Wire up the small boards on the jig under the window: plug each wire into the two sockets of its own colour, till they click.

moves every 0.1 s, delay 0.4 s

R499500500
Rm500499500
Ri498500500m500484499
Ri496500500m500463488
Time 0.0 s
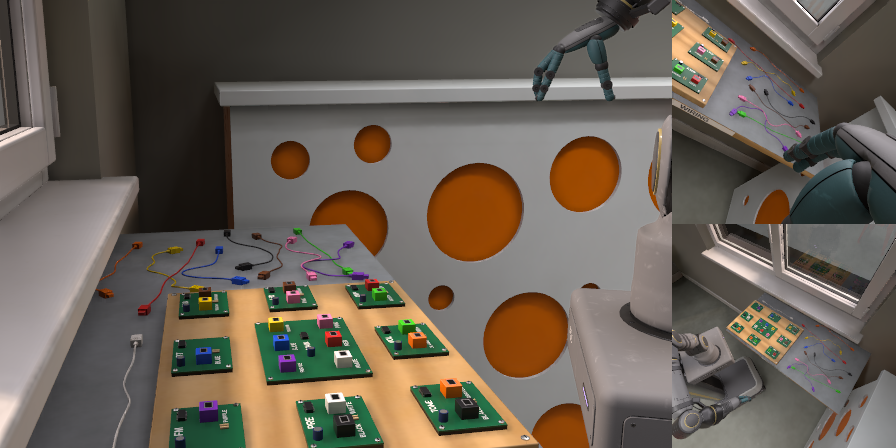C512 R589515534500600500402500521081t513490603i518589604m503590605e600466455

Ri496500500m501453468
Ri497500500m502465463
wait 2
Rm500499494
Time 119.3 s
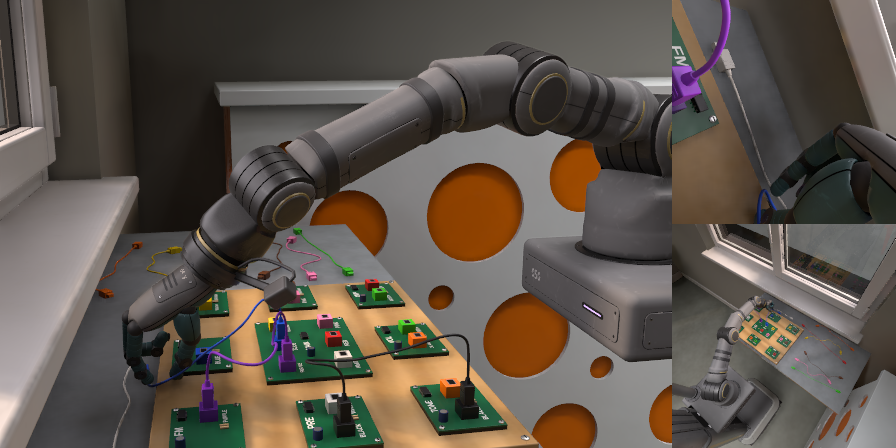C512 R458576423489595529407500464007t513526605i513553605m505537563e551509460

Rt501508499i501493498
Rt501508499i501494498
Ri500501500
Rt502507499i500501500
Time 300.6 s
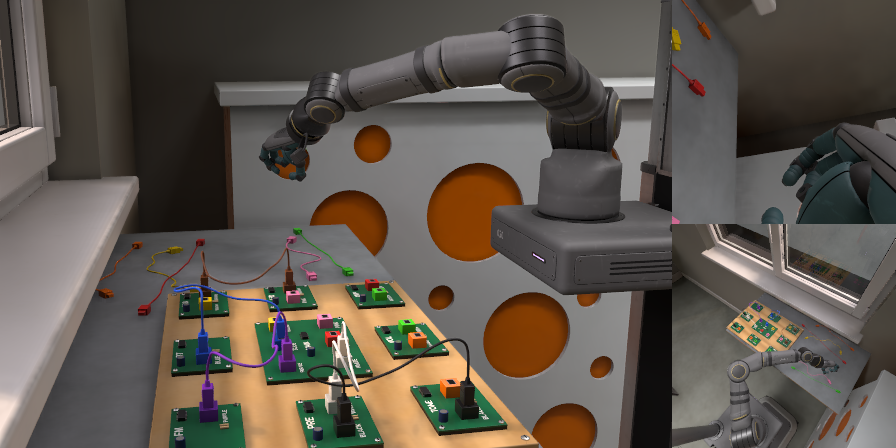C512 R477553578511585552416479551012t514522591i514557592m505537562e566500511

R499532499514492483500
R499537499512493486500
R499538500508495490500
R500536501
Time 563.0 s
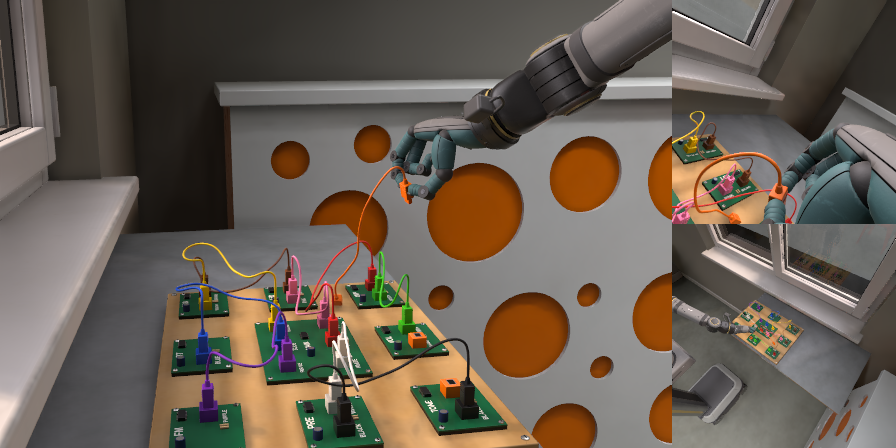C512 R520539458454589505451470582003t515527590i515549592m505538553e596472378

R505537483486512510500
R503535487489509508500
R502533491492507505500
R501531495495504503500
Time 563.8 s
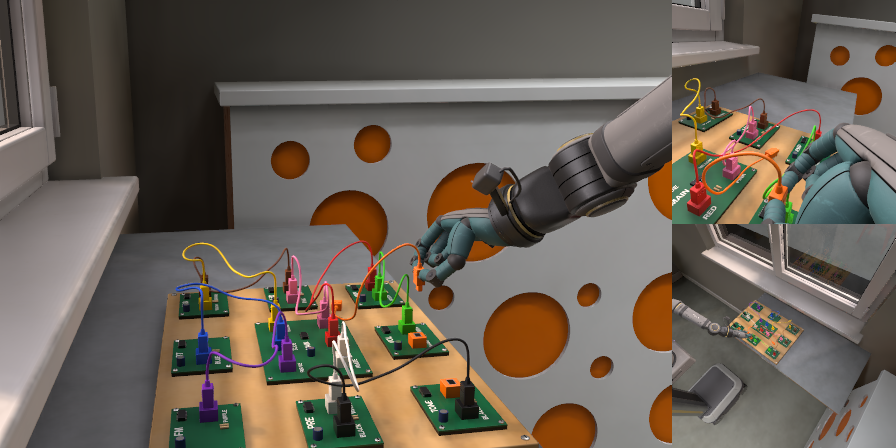C512 R523561446436577494479491597003t515527590i515549592m505538553e595485368

hold
R500504500499500500500
hold
hold
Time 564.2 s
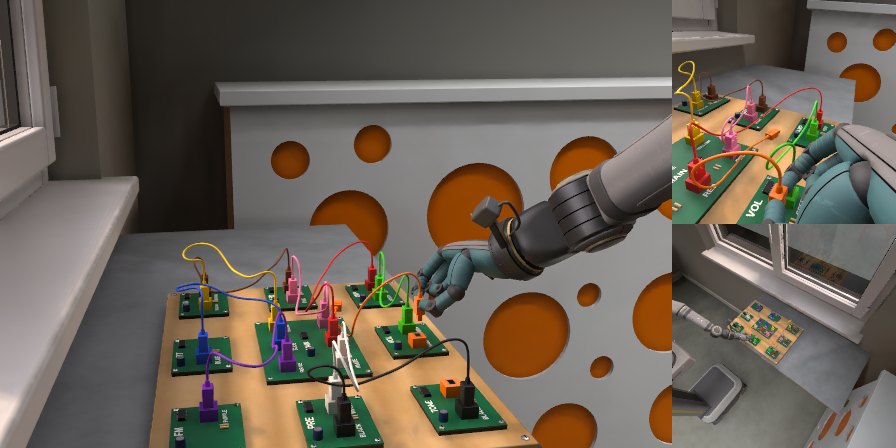C512 R523568446435576494482492598003t515527590i515549592m505538553e593493367

Rt500504498
hold
R500500501501499499500
R499501500503498499500
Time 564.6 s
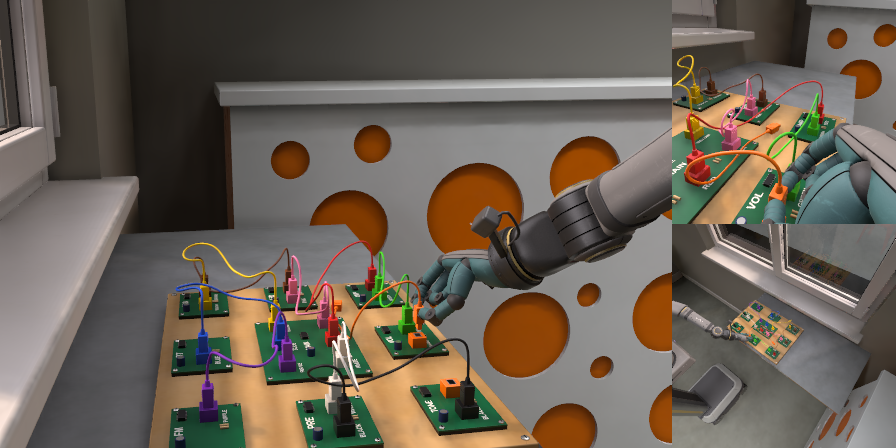C512 R523570445435575493482493598003t515527590i515549592m505538553e592495367

R499502500504497499500
R498503499504497499500
R499503499503498499500
R499503500
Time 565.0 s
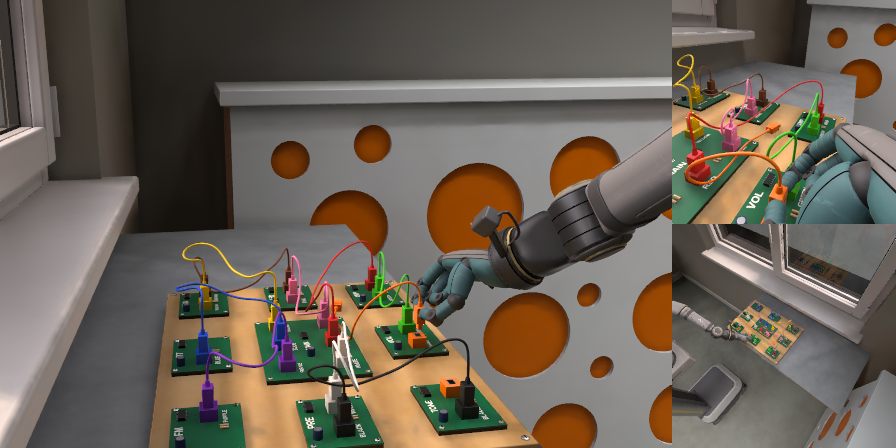C512 R523570445435576493481493598003t515527590i515549592m505538553e592495367

R500503501
R500503501
R500503501
hold
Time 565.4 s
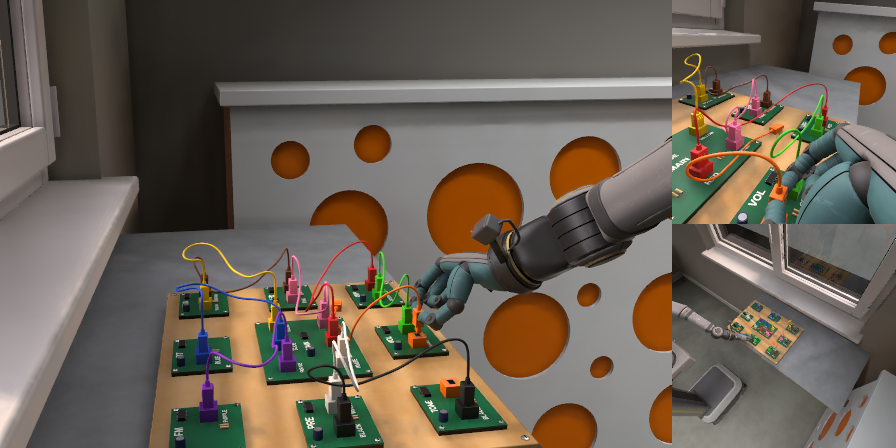C512 R522571445436577494478489597003t515527590i515549592m505538553e593498366

hold
hold
Rt500506498i501496498
R500501500t500509496i501493496
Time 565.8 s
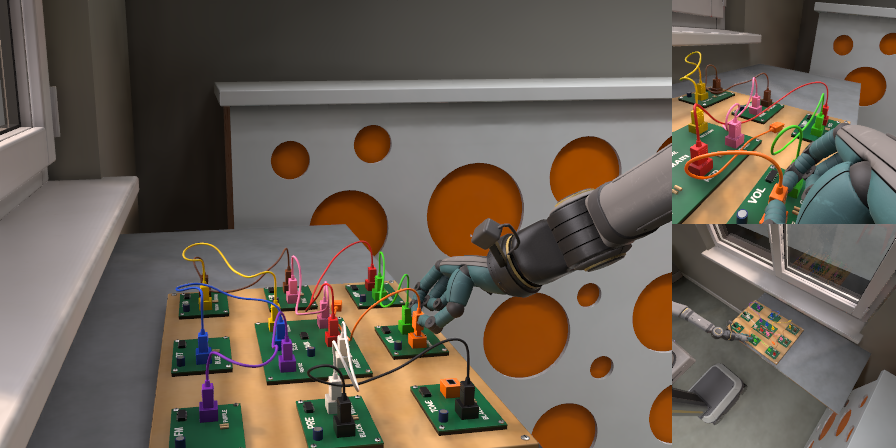C512 R522572445436577494478489597003t515527590i515549592m505538553e593499366

R500502500501498500500t501510495i502492495
R500503500502497500500i502491495
R499504501503496500500t501512494i502490495m500500499
R499505501504495500500t501514493i502488494
R499506501504495500500t501515492i502486493
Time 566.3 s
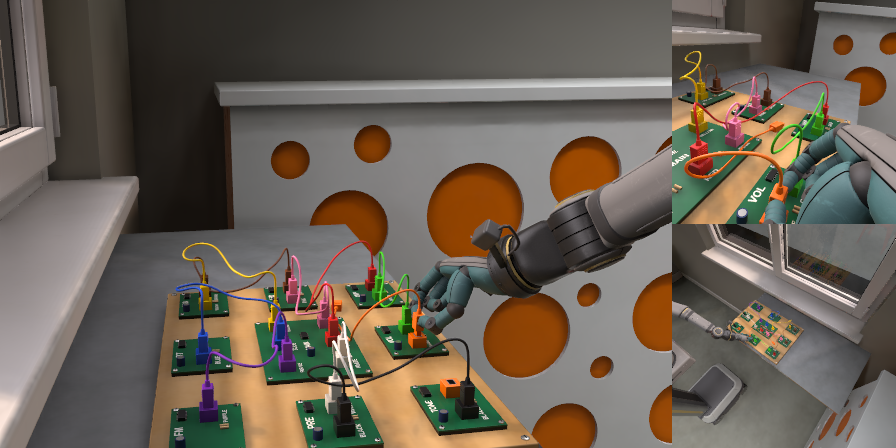C512 R523572445436577494478489597003t514527590i515549592m505538554e593499366

R499508501t501517491i503485491
R499508501502497500500t502519489i504483489
R499508501t501521487i504482487
R499508501
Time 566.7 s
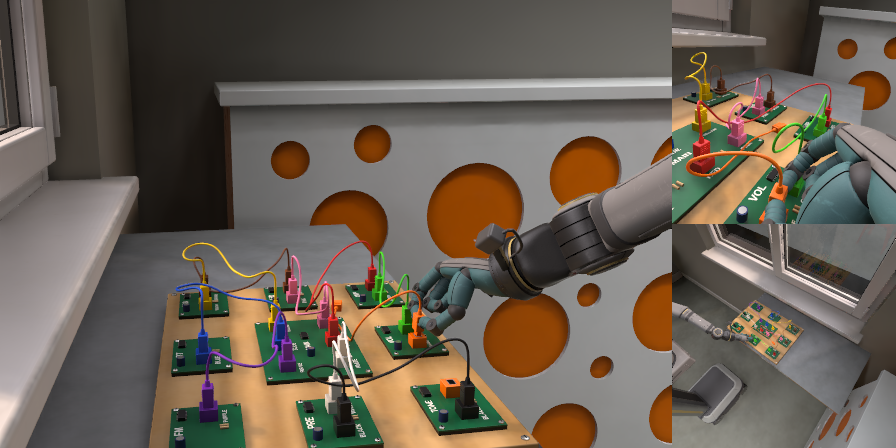C512 R523572445436577494475487596003t515527590i515549591m505538553e593501365

R499508501t501521487i504482488
R499509501
R499510501
R499511501
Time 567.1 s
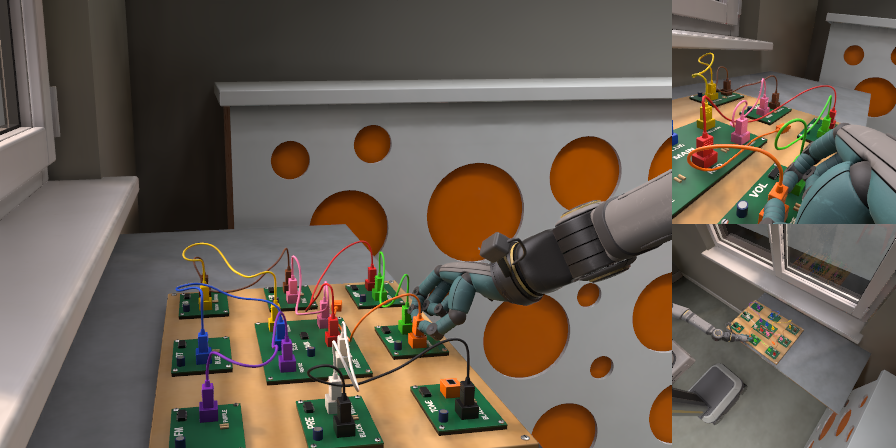C512 R523574445436577494472484595003t516527590i515548591m505538553e593504364

R499512501t501520489i504481487
hold
hold
hold
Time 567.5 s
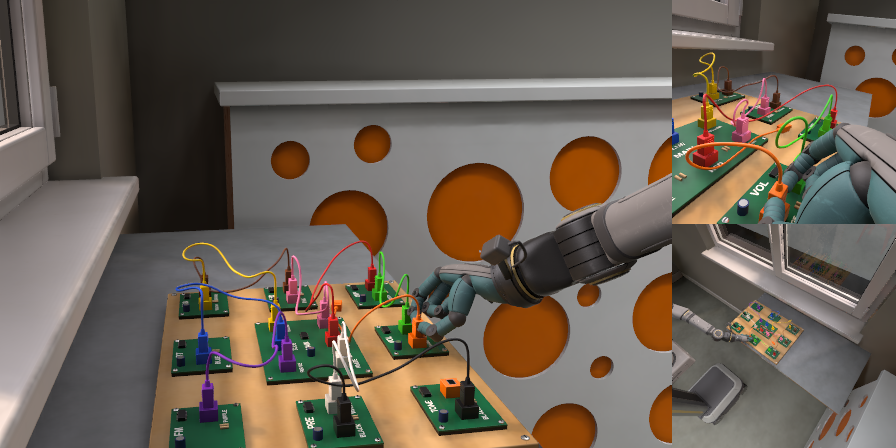C512 R523574445436577494472484594003t517528590i515549592m505538553e593505364

R500504500t500515493i503485491
R500499500500500500500t500505498i501494497e503501496
R500498500t500499500i500500501
Rt500498500i500501500
R500498499t500498500i500502500
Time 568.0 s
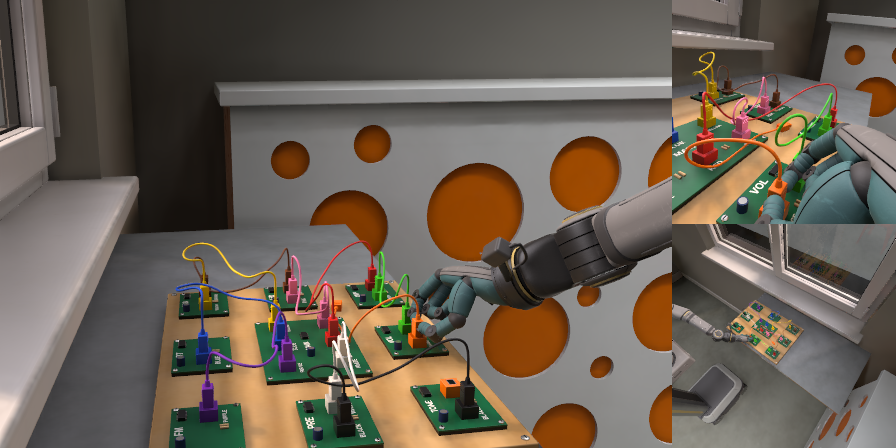C512 R523574445436576494472484594003t518528589i516549592m505538553e593506364

R501498499t500497500i500502499
R503495500t500499500i500502499
R506490501
R510483501t500501500i500501500
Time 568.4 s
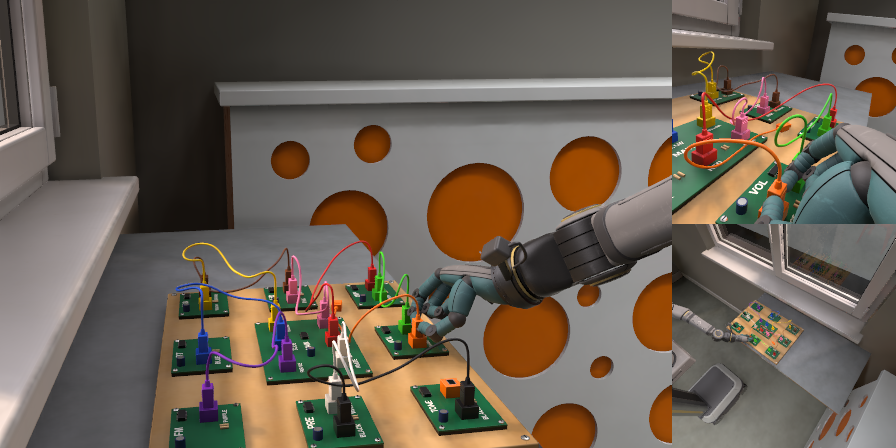C512 R523574445436577494472484595004t518527589i515550592m505538553e593506364

R513478502
R514476502t499500500i500501500m500499504
R512478502t498500501m500498506
R508484501t497499501i499501500m500499506
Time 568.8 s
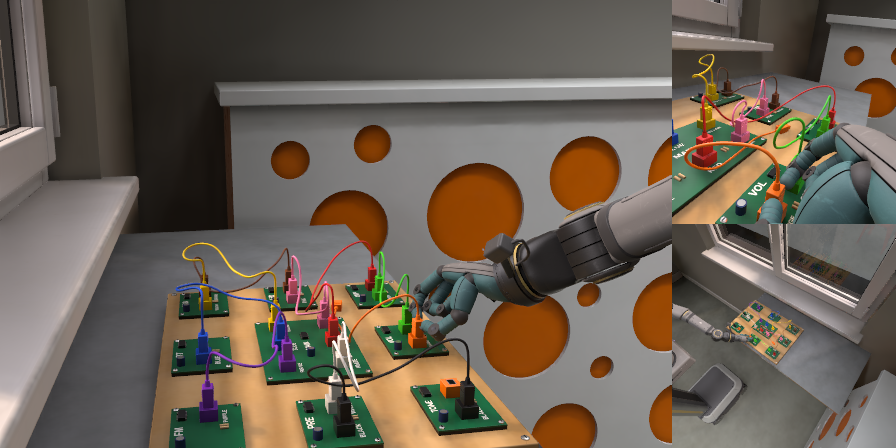C512 R523573445436576494472484594007t518525589i515553592m505538553e594505363

Rm500500505e503494498
Rm500501504
hold
hold
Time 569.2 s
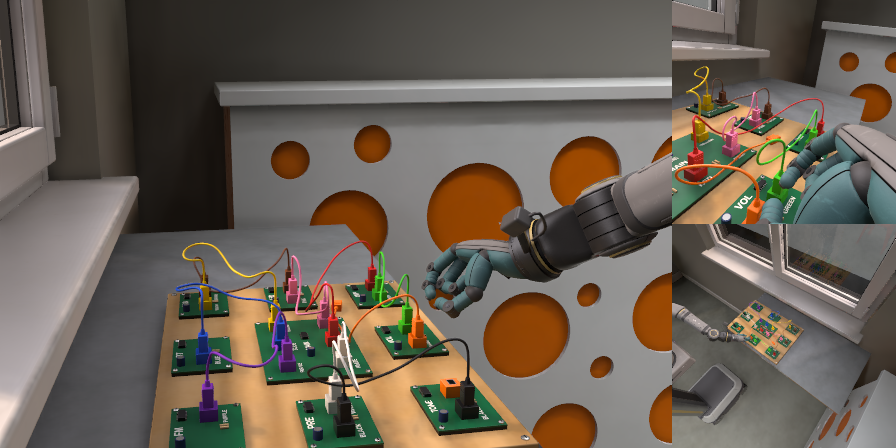C512 R527566445436576494472483594007t517526589i515554592m505536556e595498362

Rm500500501
R500499501
R500492501
R500483501501499499500
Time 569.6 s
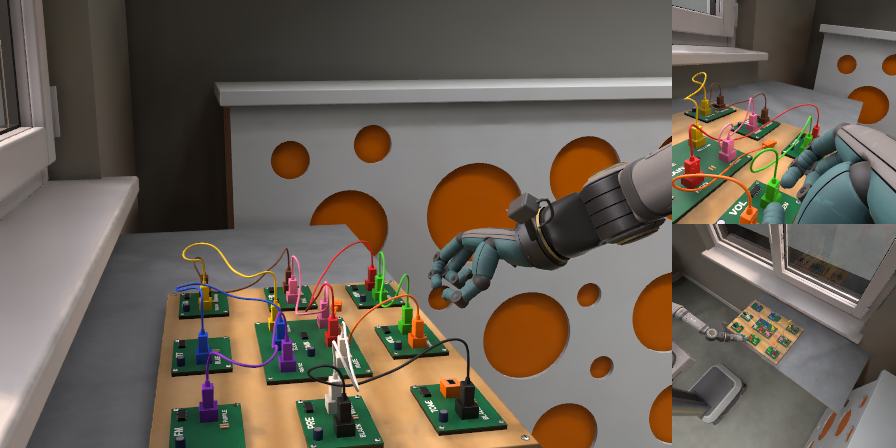C512 R528564445436576494472484594008t515525590i515554592m505537561e596497362

R500472500504496497500
R499465500507492493500e508471503
R498462500511488491500
R497463502513485489500
R494468506514483488500
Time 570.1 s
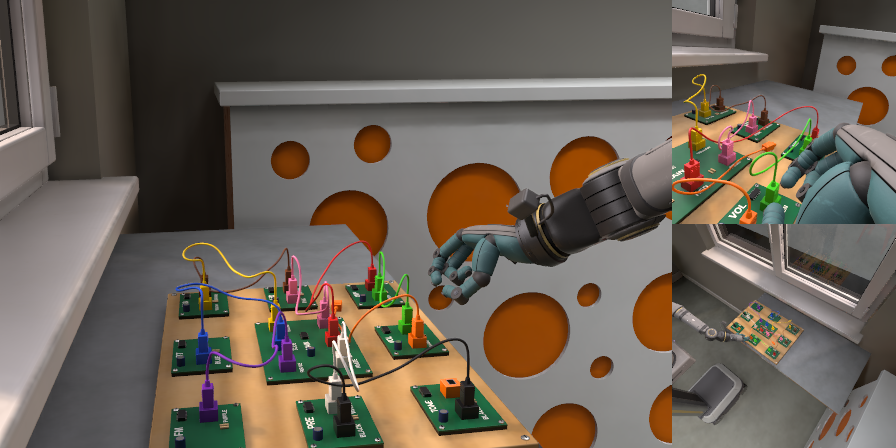C512 R528562445436576494471483594008t515525590i515554592m505537562e596495362

R489473511514483487500
R484481516514483487500
R480488520514483487500
R478495522515483487500e480509520
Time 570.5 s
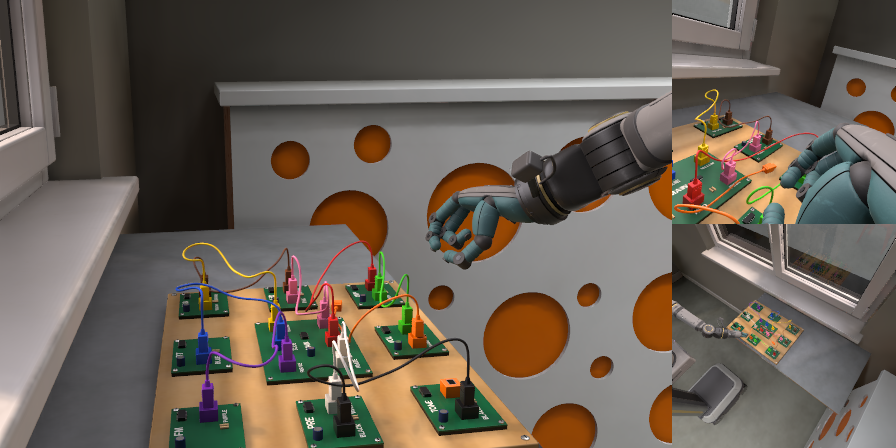C512 R528552445442582495461478589008t515525590i515554592m505537562e599487363

R476497524515483488500
R476499524515482488500
R476499524514483488500
R476500524515483487500
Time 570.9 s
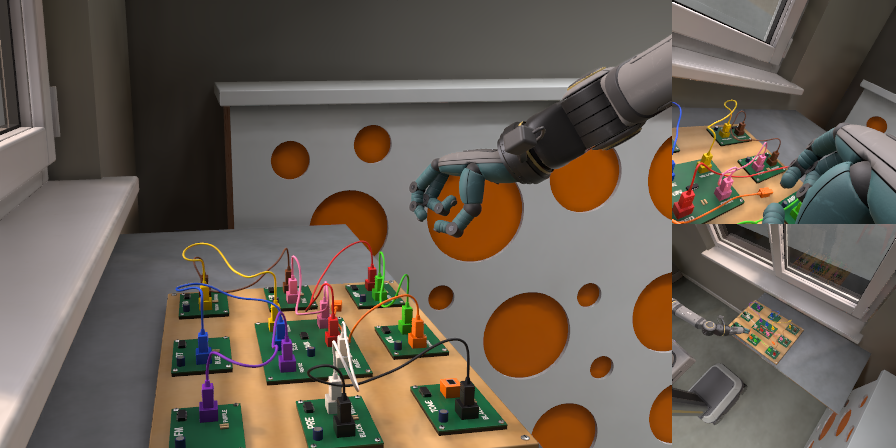C512 R525546449454589498443472577008t515525590i515554592m505537562e597482368

R476500523515483487500
R476500523515483488500e483517526
R476500523514482488500e484517528
R476500523514482488500e485518529
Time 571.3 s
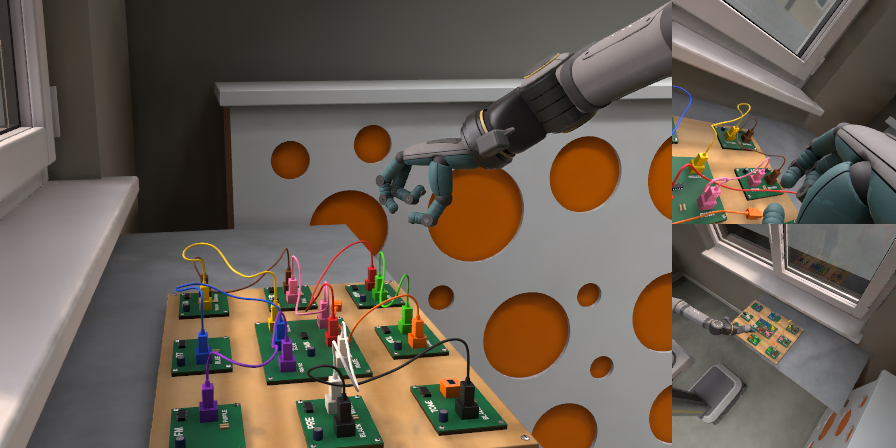C512 R518545456466594506426470560008t515525590i515554592m505537562e590486375

R476500523514483487500
R477502523515483487500
R478505521515483487500
R482513518515483488500
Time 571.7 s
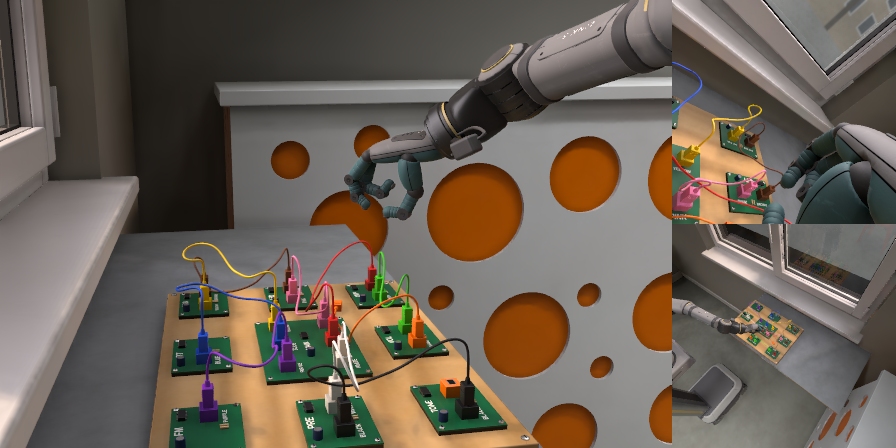C512 R511545463477596515413473541008t515525590i515554592m505537562e585490383

R485520513515483488500
R491527508514483488500
R494531503514483488500
R498537501512485489500
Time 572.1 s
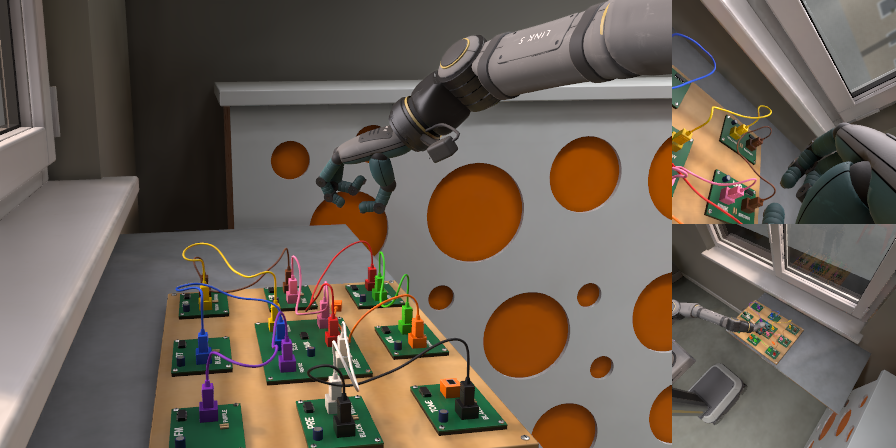C512 R504546471487596526404481521008t515525590i515554592m505537562e581495392

R499543500511487491500e498526504
R500543500
R500538500504495497500
R500530500
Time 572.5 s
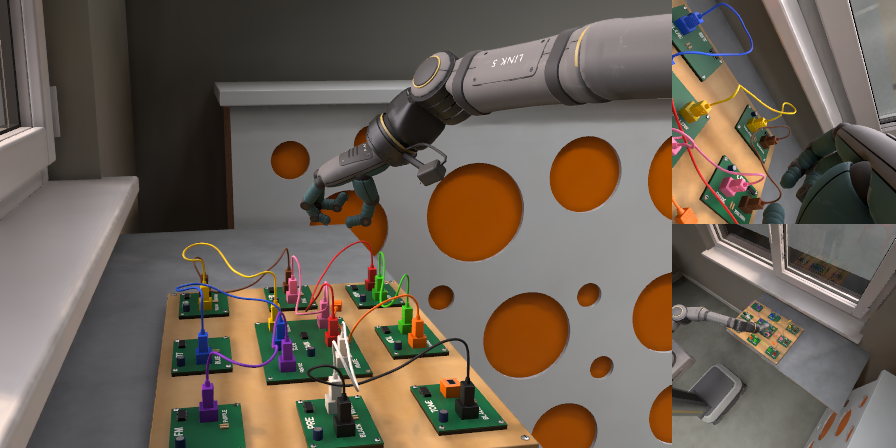C512 R501552474493592539400491502008t515525590i515554592m505537562e579501398

R500522500
R500514500
hold
hold
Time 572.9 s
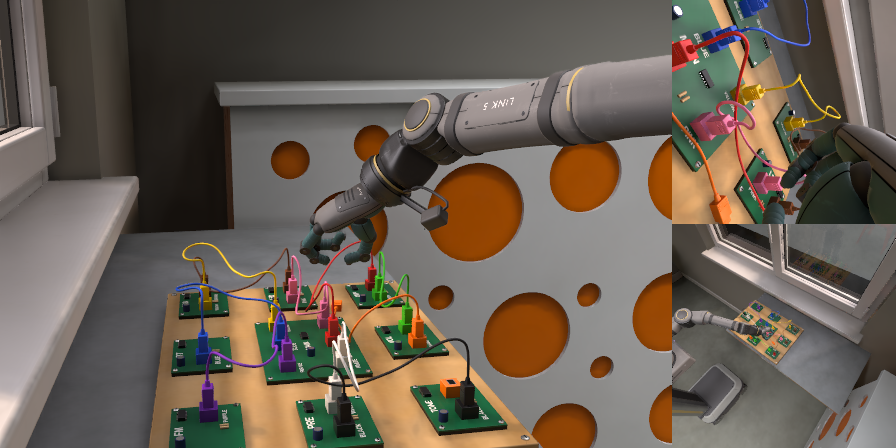C512 R501565475495588547400500490008t515525590i515554592m505537562e579508400

hold
hold
R500506503
R500513506
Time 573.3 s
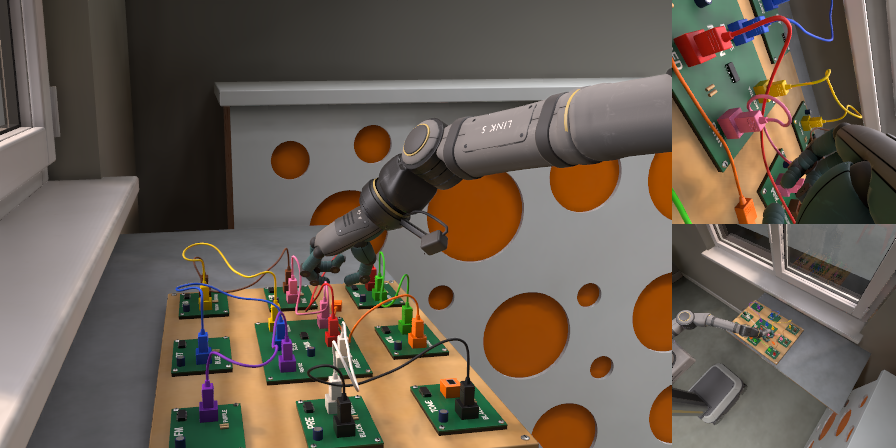C512 R501570474495588547401500489008t515525590i515554592m505537562e579510401

R500518509
R499519509
R499517508
R499515506
R500512505
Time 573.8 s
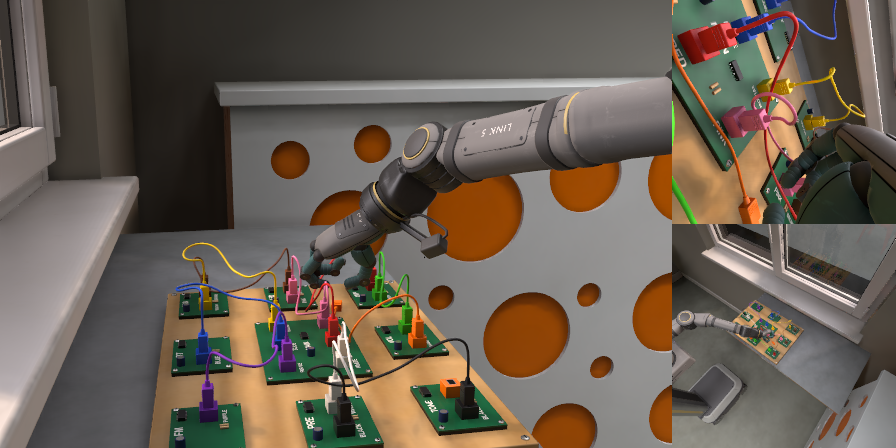C512 R501572475495588547401500489008t515525590i515554592m505537562e579511401

R500509504
R500506503
hold
R500502501
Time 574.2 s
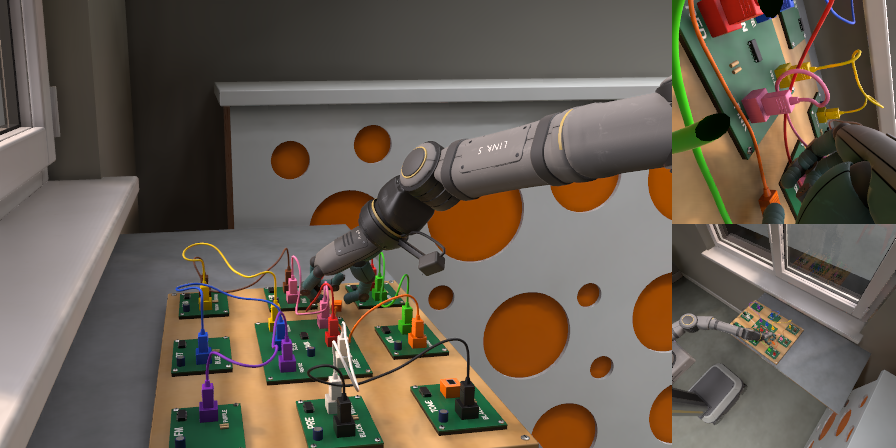C512 R500577478495588547401500489008t515525590i515554592m505537562e579514405

hold
hold
Rt500504501i501496501
hold
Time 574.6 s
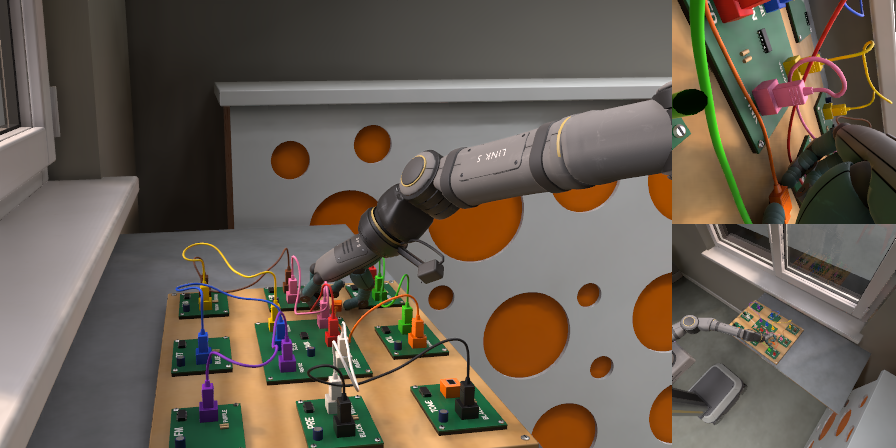C512 R500579478495588547401500489008t515525590i515554591m505537562e579515407

Rt500504500i500495500
Ri500495500
Rt500499499i500498499
Rt501504498i501495498m500500498
Rt502508496i502491496m500500497
Rt501509496
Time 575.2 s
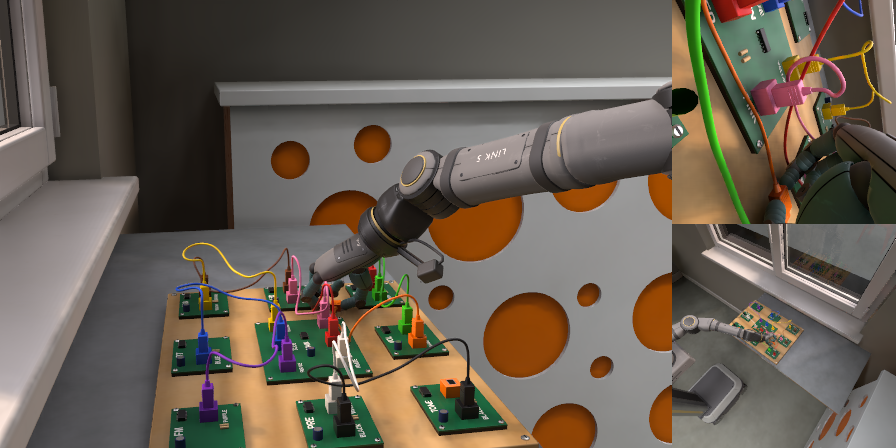C512 R500579478495588547401500489004t514528591i515551592m505537562e579515407

Ri501491496m500500497
hold
Rm500500497
hold
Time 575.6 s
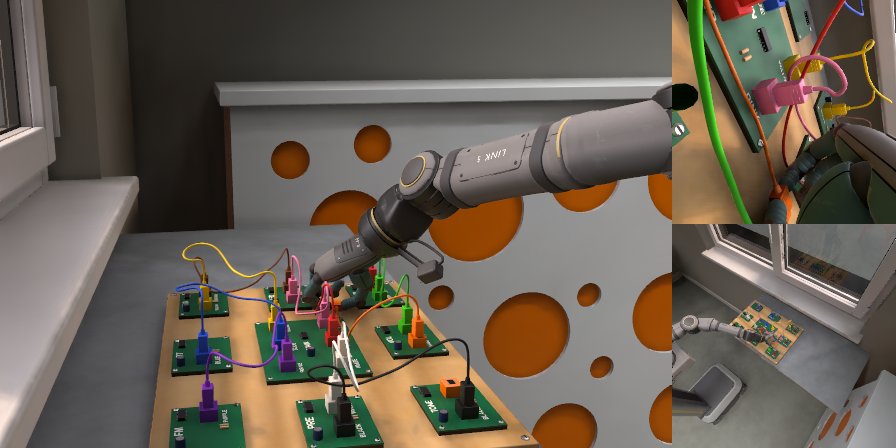C512 R500579479495588547401500489003t514528590i516549591m505537560e579515407

hold
Rm500500498
R500499500
R500496500
R500490500m500501498
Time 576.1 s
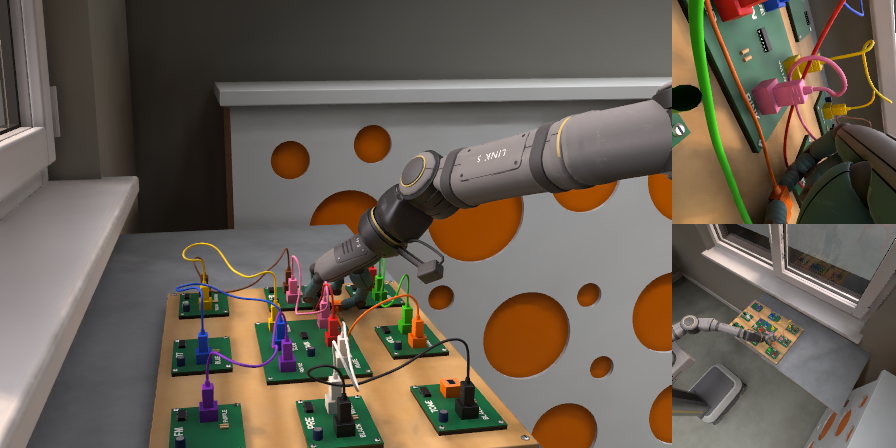C512 R500579479495588547401500489003t514528590i515549591m505537556e579515407

R500482500t501508496i501492496e499494495
R500478500t501505498i501495498
R500478500t501504498i501496498
R501483500
R500489500
hold
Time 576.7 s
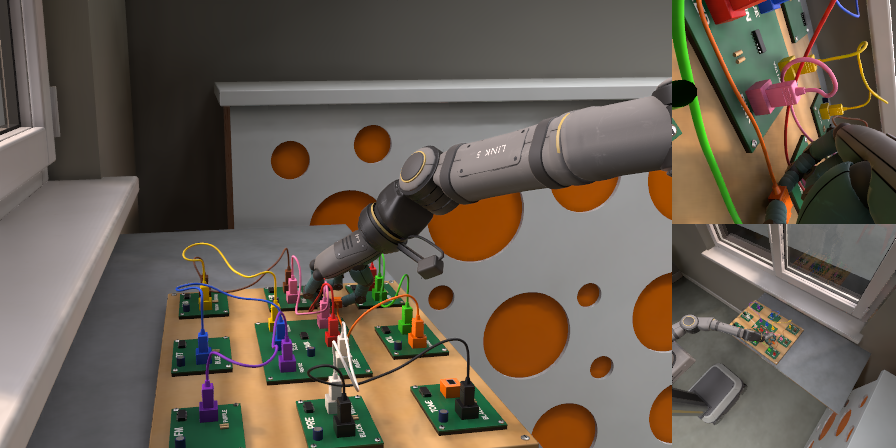C512 R500577479495588547401500489003t514528590i515549591m505537553e579514406

hold
hold
hold
R500492500
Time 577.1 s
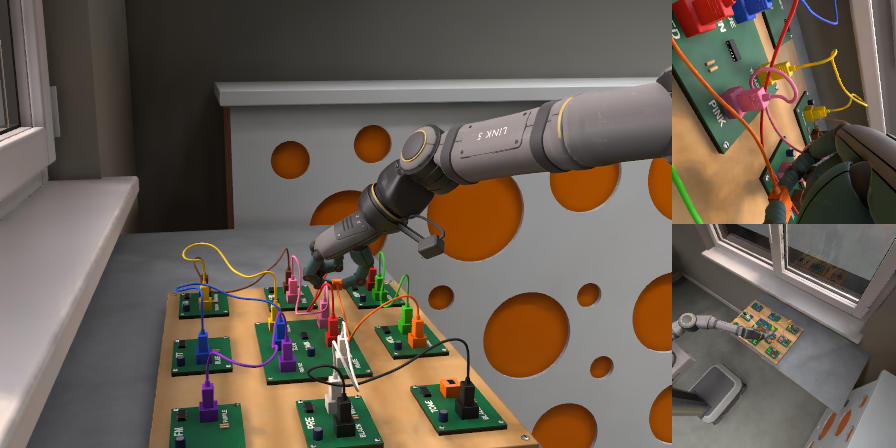C512 R500572478495588547401500489003t514527590i516549591m505538553e579512405

R500482500499501501500
R501467501496504503500
R501457501492507507500
R501453502488510510500
R501454501485513512500e502475496
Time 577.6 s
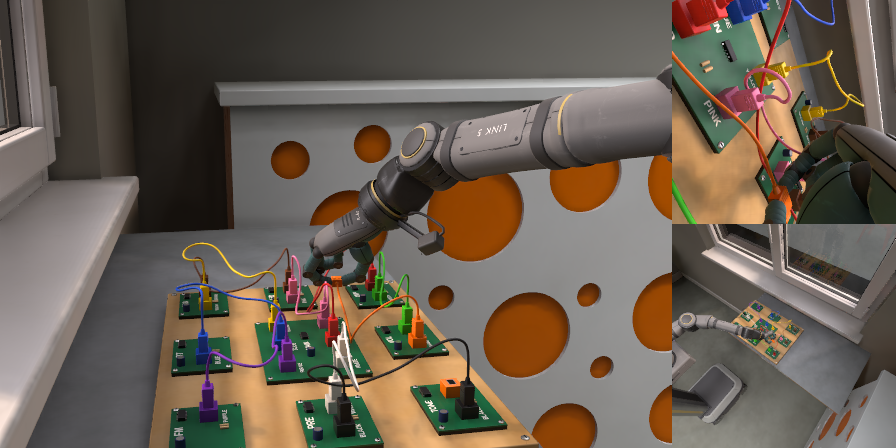C512 R500571479495588547401500489003t514527590i516549591m505538553e579511405

R502457499483514513500
R504460495483515514500
R508468487482515514500
R512477478482515514500
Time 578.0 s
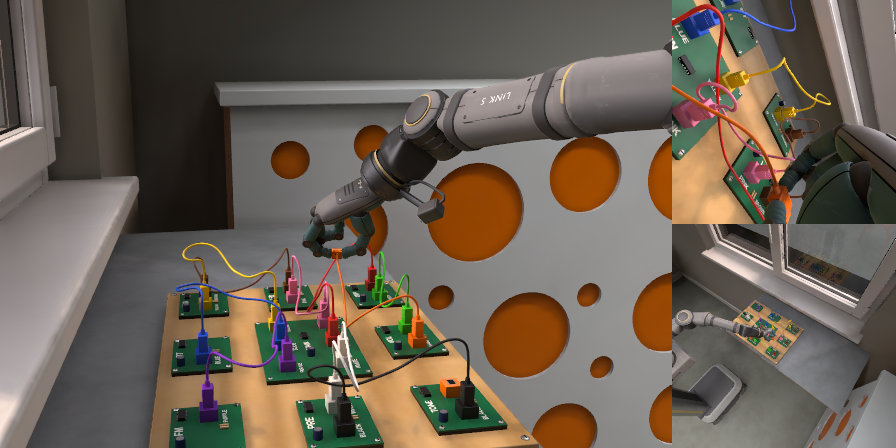C512 R500560479493591542400494495003t514527590i516549591m505538553e579505404

R514487471482515514500
R516494467482515514500e510481464
R517498465483515514500e512484462
R517500464482515514500e513485464
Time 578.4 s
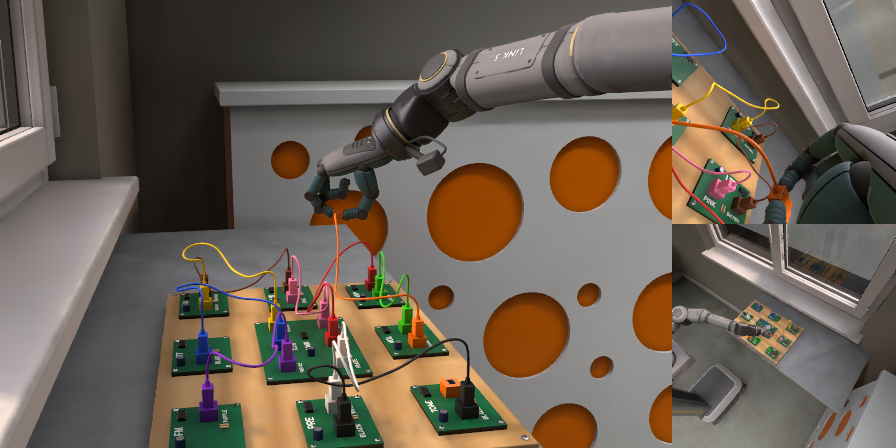C512 R501548477485595527403481512003t514527590i516549591m505538553e580497401

R518501464482515514500e515484466
R518501464482515514500e517484467
R518501464483515513500e518485468
R517501464483515513500e520487467
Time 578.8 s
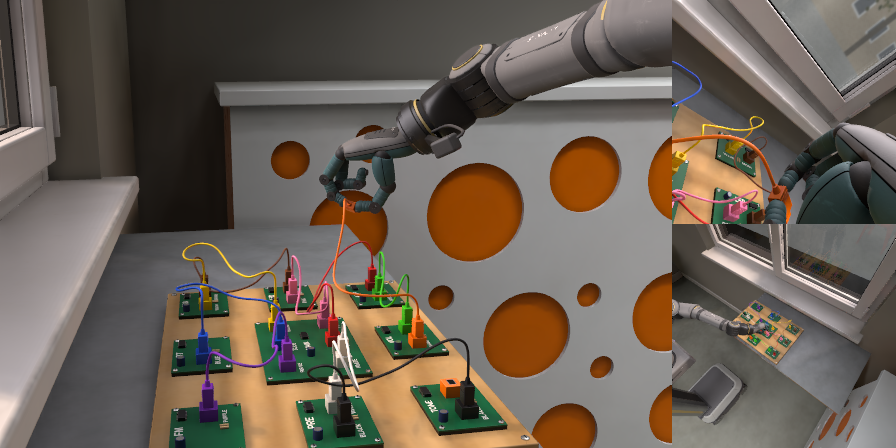C512 R505545468473596512410471531003t514527590i516549591m505538553e582491392

R517501464482515513500
R517501464482515514500
R518501464482515514500
R518502464482515514500e525494469
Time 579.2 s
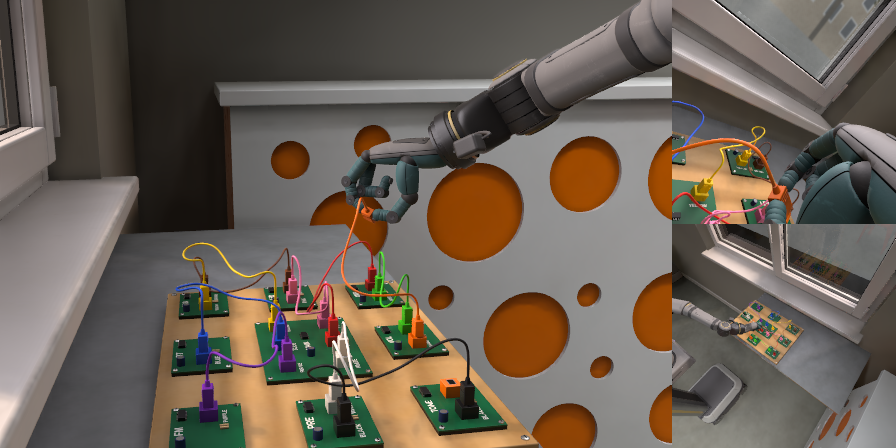C512 R510545456460592500421466551003t514527590i516549591m505538553e587486381

R518502463482515514500e526497469
R517503463483515514500e527500469
R517504463483515514500e528502470
R517507464483515514500e529506469
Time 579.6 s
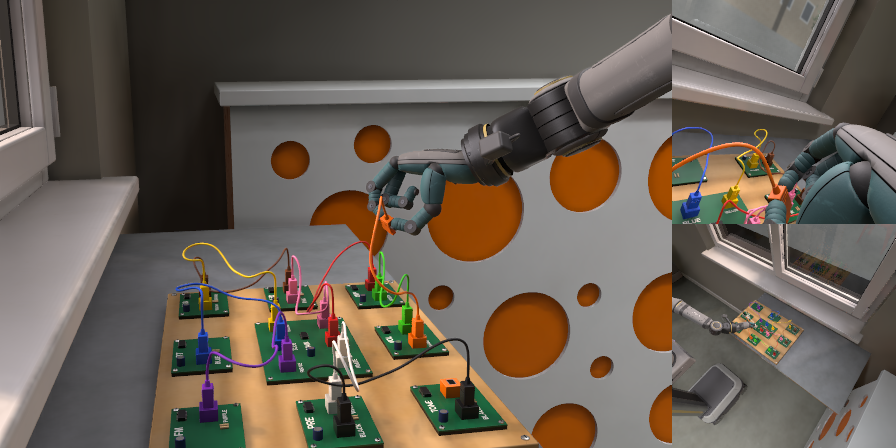C512 R514545445447584491435466568003t514527590i516549591m505538553e593483372

R516511465482515514500e529512469
R516515466482515514500e529518469
R515521468482515514500e527525471
R513527471483514514500e526532471
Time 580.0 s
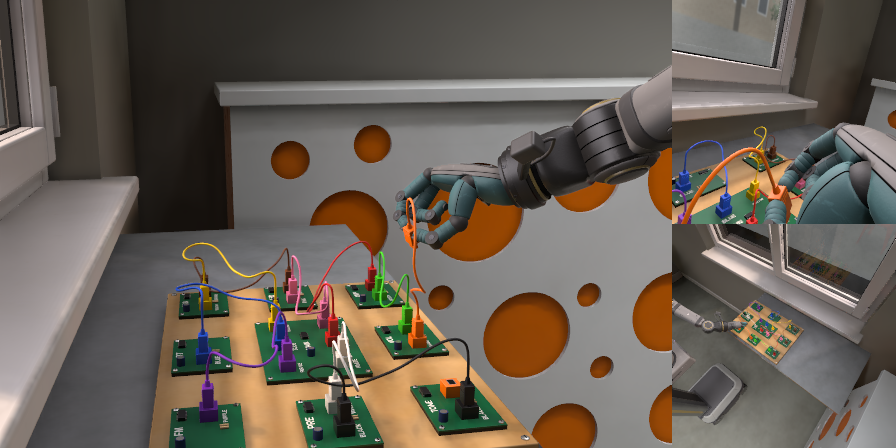C512 R519545434433573486452472583003t514527590i516549591m505538553e601482363

R511537475485513512500e521542476
R509544479487511510500e518548479
R507546486
R505542492
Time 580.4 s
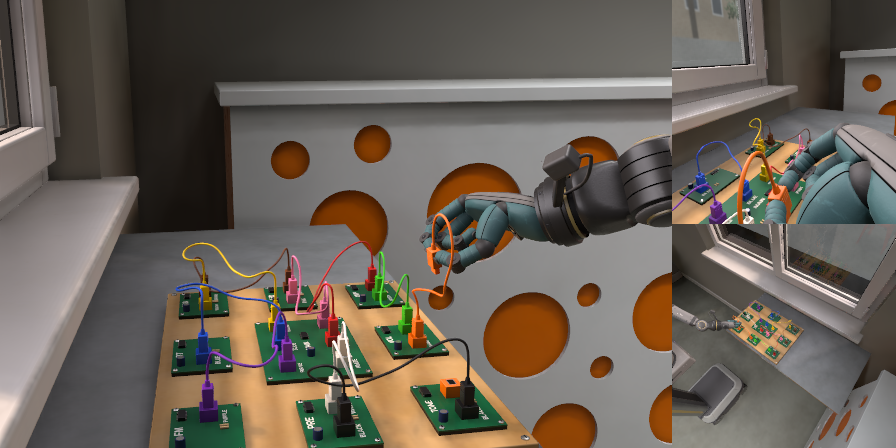C512 R524549423421560485469482593003t514527590i516549591m505538553e610486353

R503534497
R501526499
R500516500
hold
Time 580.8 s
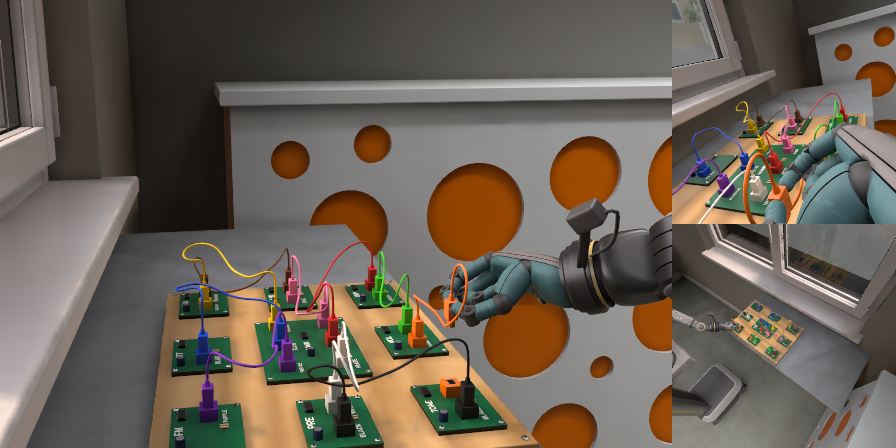C512 R527560416413548487482493598003t514527590i516549591m505538553e616499347

hold
hold
hold
R498501500501499501500
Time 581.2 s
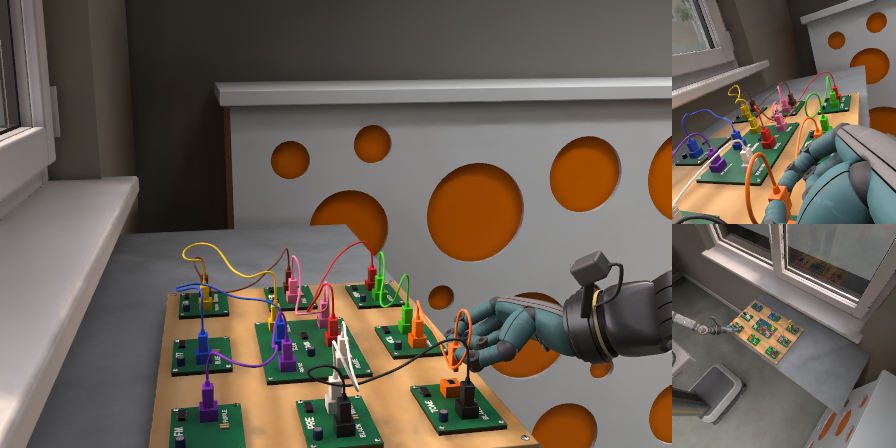C512 R527569415413547488483495598003t514527590i516549591m505538553e616508346

R497503500502498501500
R497504499502497501500
R498504500
R499504500501499500500
R499503501
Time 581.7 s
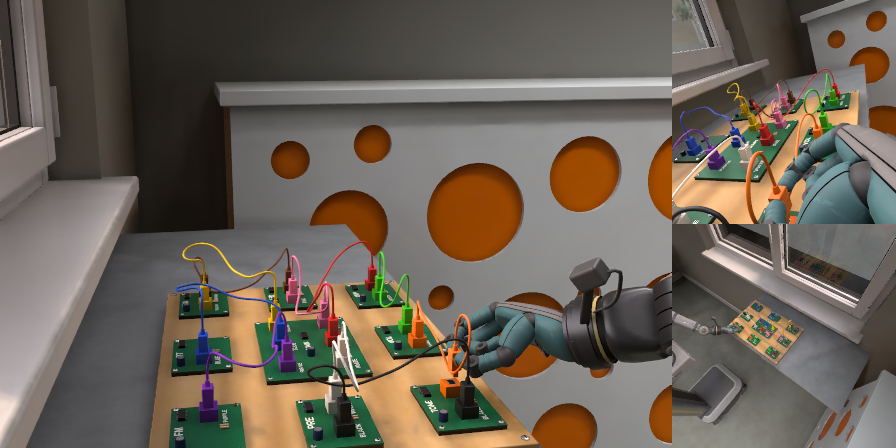C512 R527570415413547488483494598003t514527590i516549591m505538553e616508346

hold
hold
hold
R499501500t501506498i501495498m500500501
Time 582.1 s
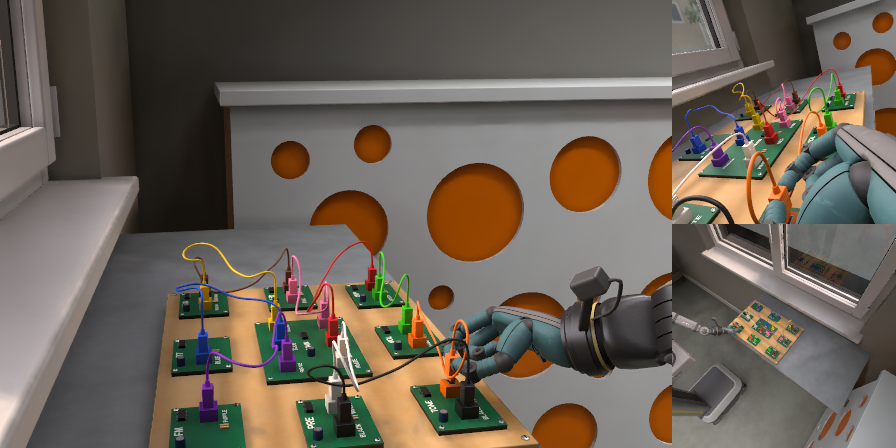C512 R527571415413547487481492598003t514527590i516549591m505538553e616511346

R499502500t501509496i501492496
R499503500502499500500t501510496i501491496
R499504501504497501500m500500499
R500504501506496501500t501512494i502489494
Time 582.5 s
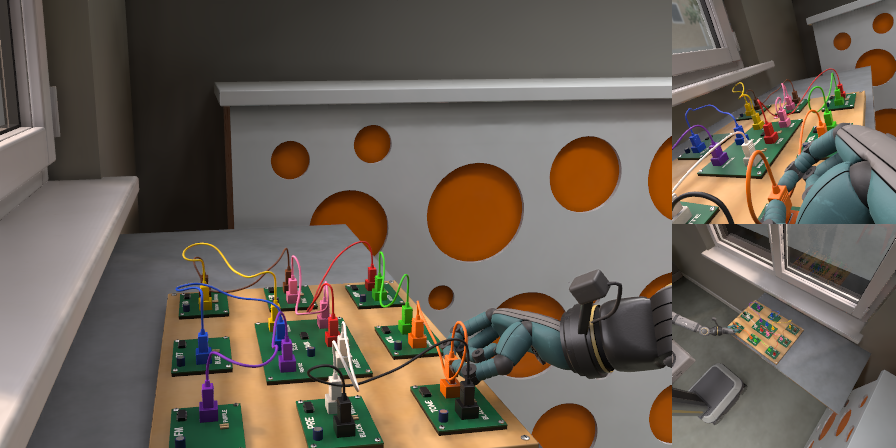C512 R527571415413547487481492598003t515527590i516549591m505538553e616512346

R499505501507496501500t502514493i503487493
R499506501507496501500t502516491i503485491e510524499
R499507501507497501500t502518490i504484490
R499507501t502520488i504482488
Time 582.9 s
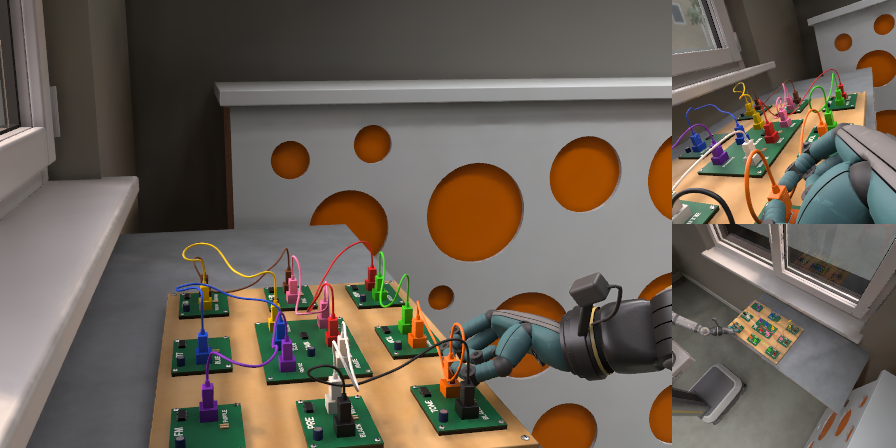C512 R526572415413547487480491598003t515528591i515549591m505538554e617513346

R499507501t502521487
R499507501
R499508501
R499509501
